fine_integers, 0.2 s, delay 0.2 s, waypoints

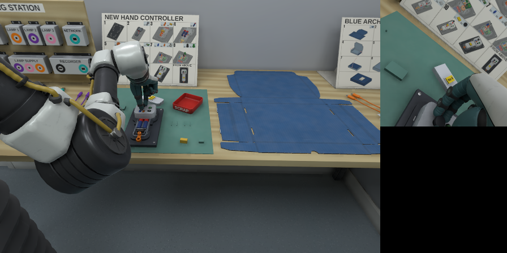R 444 -402 62, 0 0 -100, 99 -16 0, 11, tips 15 32 124, 23 57 125, 6 58 125, -10 40 64, -21 39 57. Base. Camera -224 -463 458, 79 -12 -60, -14 -99 1
44389,-40206,6226,-23929,-20324,6,1085,1518,3158,12395,2339,5732,12483,587,5755,12527,-967,4010,6367,-2086,3916,5721,0,0,0

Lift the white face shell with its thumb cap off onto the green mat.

44434,-40235,7933,-23975,-20357,-82,0,1618,4058,12195,2238,5232,12383,587,5155,12327,-961,4014,5886,-2075,3995,5357,15,72,7
